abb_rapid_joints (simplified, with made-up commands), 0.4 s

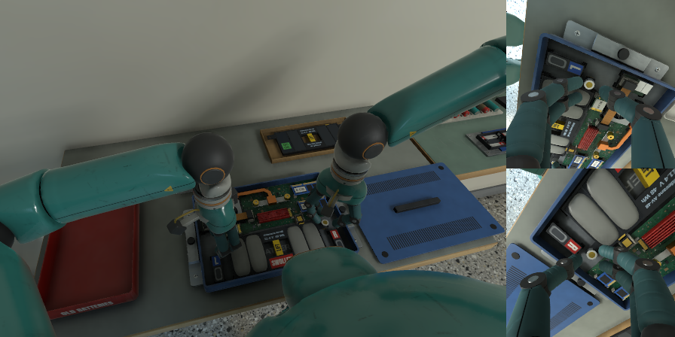R joints 104 55 -102 127 -91 63 -136, 327 -117 55, -1 1 -100, 68 73 0, 21, tips 0 -20 146, 12 19 147, -12 19 147. L joints 71 51 -63 127 -101 95 107, 332 116 59, 0 0 -100, 95 32 0, 21, tips 0 20 145, 12 -18 146, -12 -19 146. Torso joints 483. Base. Camera 49 127 592, 63 -17 -76, -24 -97 2
T_ROB_R: MoveAbsJ [104.0,55.4,-101.9,127.5,-90.8,63.0,-135.9], v10, fine, tool0;
T_ROB_R: g_MoveTo 21.1;
T_ROB_R: Set_thumb [0.0,-19.5,145.5];
T_ROB_R: Set_index [11.5,18.7,147.0];
T_ROB_R: Set_middle [-11.5,18.6,146.8];
T_ROB_L: MoveAbsJ [71.2,50.7,-62.8,126.5,-101.0,95.1,106.9], v10, fine, tool0;
T_ROB_L: g_MoveTo 21.1;
T_ROB_L: Set_thumb [0.0,19.8,145.4];
T_ROB_L: Set_index [11.5,-18.1,146.3];
T_ROB_L: Set_middle [-11.5,-18.5,146.4];
Set_torso [483.3];
Set_base [0.0,0.0,0.0];

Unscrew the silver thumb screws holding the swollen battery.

T_ROB_R: MoveAbsJ [105.0,55.9,-101.3,127.9,-89.6,63.4,-84.5], v20, fine, tool0;
T_ROB_R: g_MoveTo 21.2;
T_ROB_R: Set_thumb [0.0,-20.2,145.5];
T_ROB_R: Set_index [11.5,19.3,147.0];
T_ROB_R: Set_middle [-11.5,18.8,146.8];
T_ROB_L: MoveAbsJ [74.7,52.0,-64.8,127.0,-98.5,93.2,57.5], v40, fine, tool0;
T_ROB_L: g_MoveTo 21.3;
T_ROB_L: Set_thumb [0.0,19.8,145.6];
T_ROB_L: Set_index [11.5,-18.3,147.2];
T_ROB_L: Set_middle [-11.5,-18.2,147.1];
Set_torso [482.3];
